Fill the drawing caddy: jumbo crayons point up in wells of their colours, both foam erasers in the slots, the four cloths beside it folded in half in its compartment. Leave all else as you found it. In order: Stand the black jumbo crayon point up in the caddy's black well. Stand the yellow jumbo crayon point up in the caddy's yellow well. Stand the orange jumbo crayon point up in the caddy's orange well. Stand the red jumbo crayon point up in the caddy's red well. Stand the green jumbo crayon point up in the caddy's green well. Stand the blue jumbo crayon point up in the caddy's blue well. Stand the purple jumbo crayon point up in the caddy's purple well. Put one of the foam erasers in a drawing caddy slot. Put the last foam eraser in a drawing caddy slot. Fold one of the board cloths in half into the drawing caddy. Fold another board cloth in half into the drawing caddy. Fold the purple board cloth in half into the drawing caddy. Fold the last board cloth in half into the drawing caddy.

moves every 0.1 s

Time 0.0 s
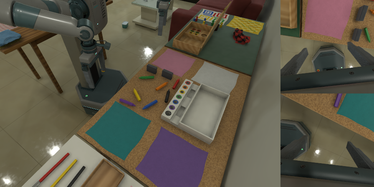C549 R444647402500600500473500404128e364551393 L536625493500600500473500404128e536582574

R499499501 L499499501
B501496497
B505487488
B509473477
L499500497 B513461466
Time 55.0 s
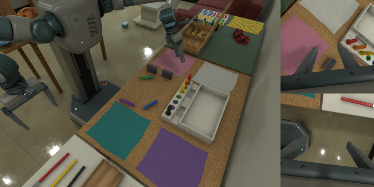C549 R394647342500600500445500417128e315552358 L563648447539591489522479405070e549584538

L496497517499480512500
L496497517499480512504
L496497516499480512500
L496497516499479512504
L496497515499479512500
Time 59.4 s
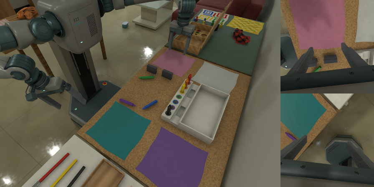C549 R421651361531594513405530506128e316578346 L559645462500600500584500446089e548584546

R528504520514526496500e512539485
R530505520515525496500e517543484
R532507521516525497500e524546483
R536509521516524498500e529551481
R539511522515523499500e538553481
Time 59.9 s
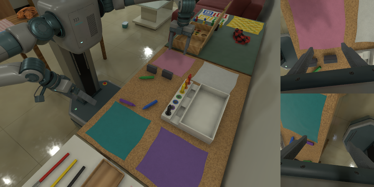C549 R435654370541589520416528547128e323596340 L559645462500600500584500446089e548585546

R542512523514521500500e546552481
R544511525513519501500e551548481
R545510526512517502500e556543482
R546507528511516502500e562538485
R546504530510516502500e566531488
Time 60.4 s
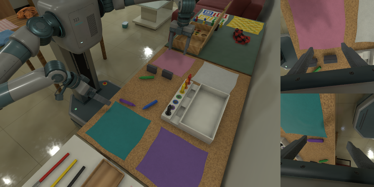C549 R453659380545586525433515573128e345616332 L559645462500600500584500446089e548585546

R547502532509515502500e568526490
R546500534508514502500e569520492
R545498535507514502500e571514495
R543495536505513501500e570508497
R541493536504513501500e570503500
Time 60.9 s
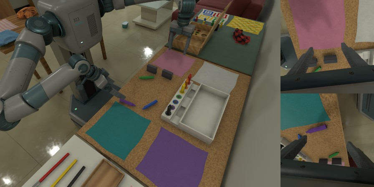C549 R473659394548584525450503586128e374624329 L559645462500600500584500446089e548584546

R539492536504512501500e569498503
R536491536503512500500e567495506
R534490535502511500500e565491508
R531489535502511499500e561488510
R529489534501511499500e560484512
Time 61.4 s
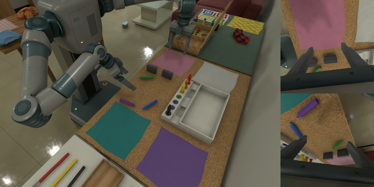C549 R488656409551584520465499594128e403621332 L559645462500600500584500446089e548584546

R526489533501510498500e555480513
R524489531500509497500e552481516
R522489529500509497500e547479515
R519489527500508497500e544480518 L499499500
R517489525500508497500e539478516
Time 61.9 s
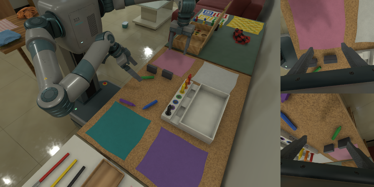C549 R499652422556582513479499598128e425613339 L559645462500600500584500446089e548584546

R515490523500507496500e534480516
R513491521500506496500e530481516
R511492520500506496500e528482516
R510492517500505497500e524485515
R508493515500505497500e520487512
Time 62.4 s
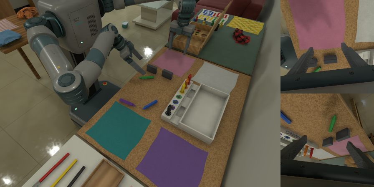C549 R505649431561579507489500599128e439604346 L559645462500600500584500446089e548584546

R506494512500504497500e516489511
R504495510e512489508
R503496508500502498500e510492508
R502497506e507494506
R501497504500501499500e504496503
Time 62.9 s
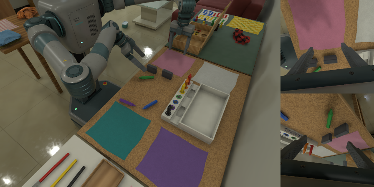C549 R507647436564577504493500600128e445600351 L559645462500600500584500446089e548584546

hold
hold
R499499500
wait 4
R498499500
R497498500
hold
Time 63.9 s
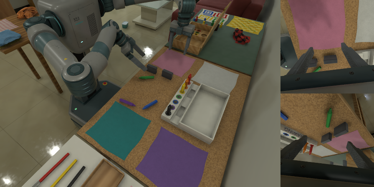C549 R507646436564577504493500600128e446599351 L559645462500600500584500446089e548584546

hold
hold
R500506500500500500492
R501514500
R502524500500500500492
